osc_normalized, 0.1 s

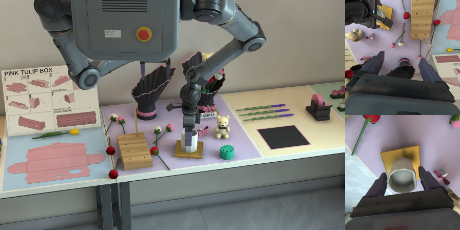R 288 -211 72, 0 0 -100, 100 -8 0, 84. L 387 -64 312, 0 0 -100, 0 100 0, 94. Base. Camera -1530 -168 1227, 87 1 -50, 2 -100 1

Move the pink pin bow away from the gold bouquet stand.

[0.004, -0.002, 0.019, 0.001, -0.001, 0.014, -0.78, 0.000, 0.000, 0.000, 0.000, 0.000, 0.000, -1.00, 0.000, 0.000, 0.000]
